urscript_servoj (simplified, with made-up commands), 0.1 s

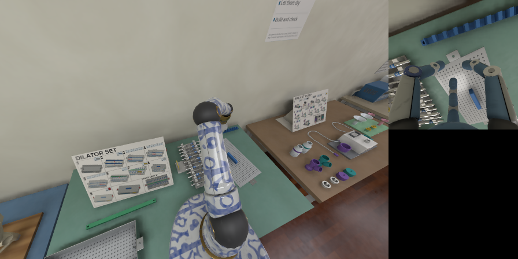R joints 4 51 -40 86 46 52 78, 565 -257 89, 16 0 -99, -72 -69 -12, 40, tips 0 -28 146, 24 14 146, -24 14 146. Torso joints 580. Base. Camera 17 123 768, 67 -25 -70, -34 -94 0
servoj([0.0611, 0.8897, -0.6942, 1.4975, 0.8004, 0.9016, 1.3601])
rq_move(184)
set_thumb([0.000, -0.028, 0.146])
set_index([0.024, 0.014, 0.146])
set_middle([-0.024, 0.014, 0.146])
set_torso([0.580])
set_base([0.000, 0.000, 0.0000])

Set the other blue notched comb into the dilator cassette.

servoj([0.1250, 0.9959, -0.7315, 1.3118, 0.8583, 0.9915, 1.6482])
set_middle([-0.024, 0.013, 0.146])
